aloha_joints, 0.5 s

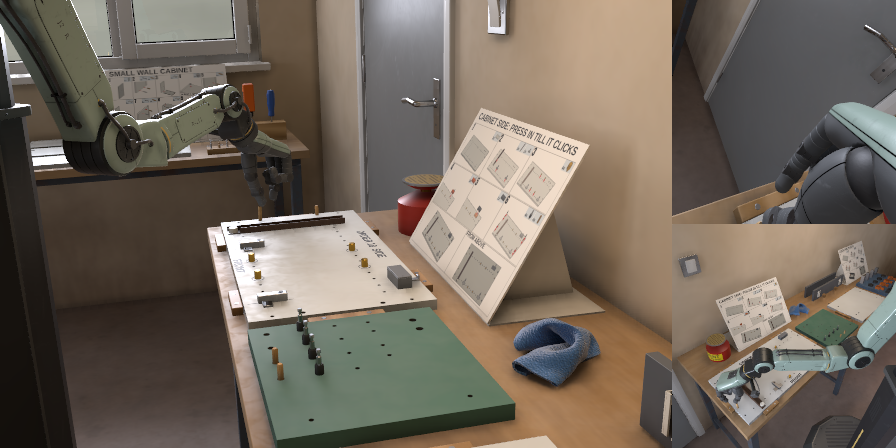R joints -99 19 80 -10 -59 15, -12 643 49, 0 7 -100, 6 100 7, 7, tips 19 38 149, 21 75 150, 8 52 89, -13 49 79. Torso joints 733. Base. Camera 1021 -616 457, -54 79 -28, 83 55 -4
[-1.730, 0.327, 1.401, -0.167, -1.025, 0.257, 0.06, 0.019, 0.038, 0.149, 0.021, 0.075, 0.150, 0.008, 0.052, 0.089, -0.013, 0.049, 0.079, 0.733, 0.000, 0.000, 0.000]

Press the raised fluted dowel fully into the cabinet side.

[-1.730, 0.320, 1.360, -0.172, -0.982, 0.266, 0.07, 0.019, 0.037, 0.149, 0.021, 0.076, 0.150, 0.008, 0.052, 0.089, -0.013, 0.049, 0.079, 0.733, 0.000, 0.000, 0.000]
